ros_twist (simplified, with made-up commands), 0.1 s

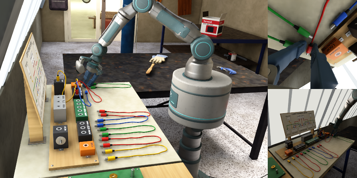R 683 -180 16, 34 -4 -94, 82 49 28, 20. Base. Camera 630 1396 655, -15 -91 -38, -99 13 7

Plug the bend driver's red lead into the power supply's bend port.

twist: {linear: {x: 0.011, y: 0.005, z: -0.007}, angular: {x: -0.04, y: -0.02, z: -0.26}}
gripper: {position: 0.017}
cmd_vel: {linear: {x: 0.000, y: 0.000}, angular: {z: 0.00}}
